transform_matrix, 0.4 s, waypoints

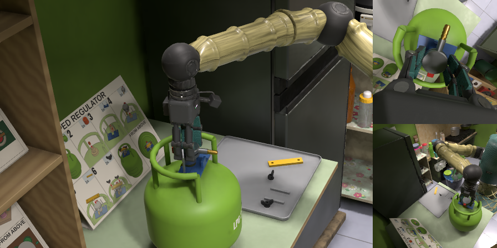R 744 33 320, 1 -1 -100, -18 98 -1, 53. Camera 131 1133 1167, 41 -74 -53, -89 -45 -7
matrix: -0.984 -0.178 0.005 0.744 -0.178 0.984 -0.005 0.033 -0.004 -0.006 -1.000 0.320; gripper: 0.053

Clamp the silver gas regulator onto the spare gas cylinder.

matrix: -0.984 -0.178 0.007 0.744 -0.178 0.984 -0.005 0.033 -0.006 -0.006 -1.000 0.311; gripper: 0.044
